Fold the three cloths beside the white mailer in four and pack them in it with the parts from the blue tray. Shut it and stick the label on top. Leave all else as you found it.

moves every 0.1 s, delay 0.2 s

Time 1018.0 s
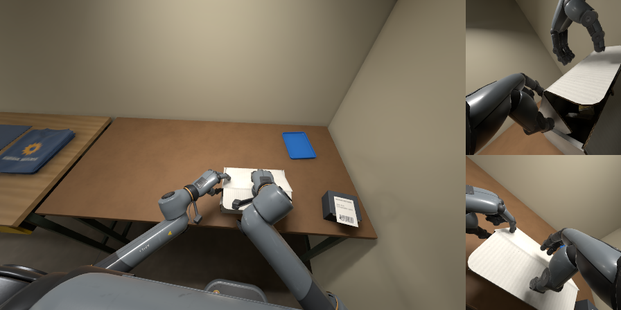C549 R520639328501599514505486599064t517506624i527587625m506587624r484587621e566623227 L488649344547578541451562439026t517483623i526424625m506456575r487460567e403610241 E509549

hold
hold
R501501499501500500500t500501500r500497500
R501503499502500500500t500506500i500498500m500498500 Li500503500
R501505498504500500500t500503500i500499500r500499500
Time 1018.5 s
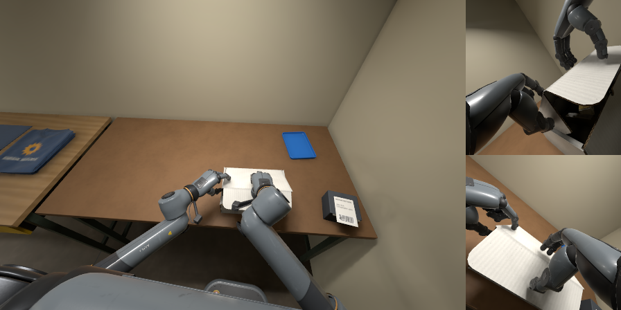C549 R520640328501599515505485599064t517506624i527587625m506587624r484587621e567623226 L488649344547578541451562439026t517483623i526424625m506456575r487460567e403610241 E509549

R501505498505500500500t500504500i500499500r500499500
R500505499507500500500t500509500i500495500m500497500
R500504500508500500500t500501500i500499500m500499500
R500504499509500499500t500498500i500499500
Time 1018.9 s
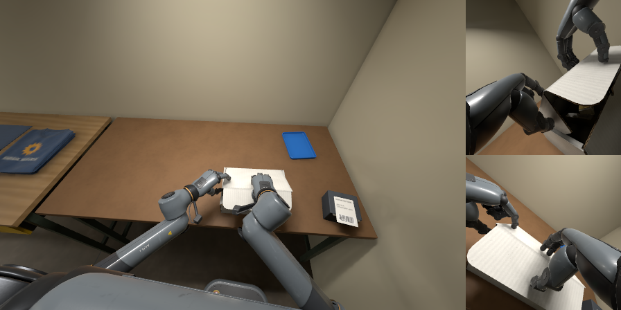C549 R520642328501598522505478597057t517512624i527585625m506585624r484585621e569623222 L488649344547578541451562439026t517483623i526425625m506456575r487460567e402610241 E509549

R500503500509500499500t500495500
R500504500509500500500
R500504500509500500500t500497500
R500504500509500499500 Li500501500
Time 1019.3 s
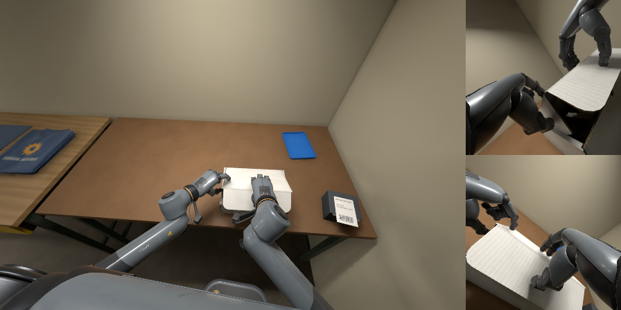C549 R520642328501594533505467594058t517510624i527584625m506584624r484584621e571622217 L488649344547578541451562439025t517483623i526426625m506456575r487460567e403610241 E509549

R500504500509500499500t500499500 Li500499500
R500504500507499500500 Li500498500
R500503500505499500500
R500502501503500500500
